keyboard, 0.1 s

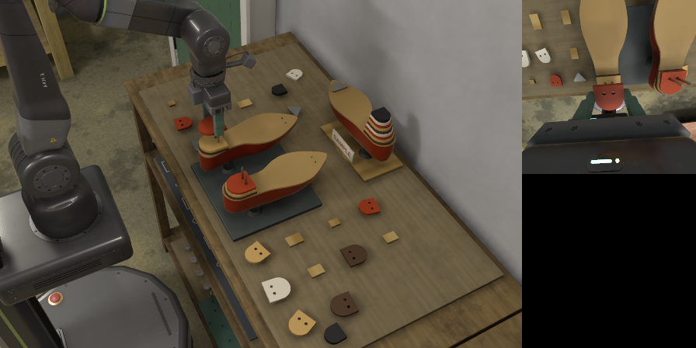R -103 877 913, 0 100 0, 45 0 -89, 52. Base. Camera 1919, 0 76 66, 100 0 0

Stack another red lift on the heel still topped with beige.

> f2 x11
